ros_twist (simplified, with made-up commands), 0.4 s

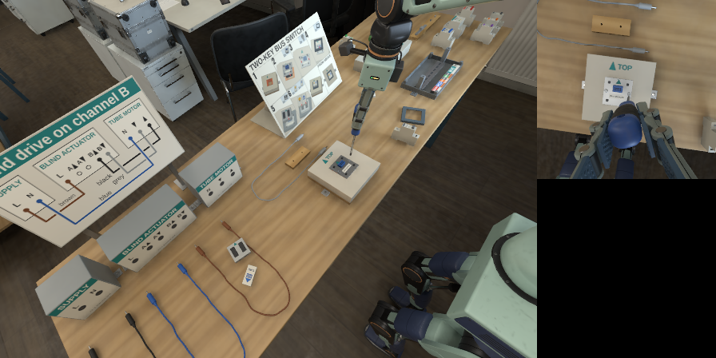R 502 -96 242, 7 5 -100, 39 -92 -2, 31. Base. Camera 284 413 743, 45 -34 -83, -72 -68 -12

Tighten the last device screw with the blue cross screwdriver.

twist: {linear: {x: 0.001, y: 0.003, z: -0.001}, angular: {x: -0.01, y: -0.02, z: 2.20}}
gripper: {position: 0.025}
cmd_vel: {linear: {x: 0.000, y: 0.000}, angular: {z: 0.000}}
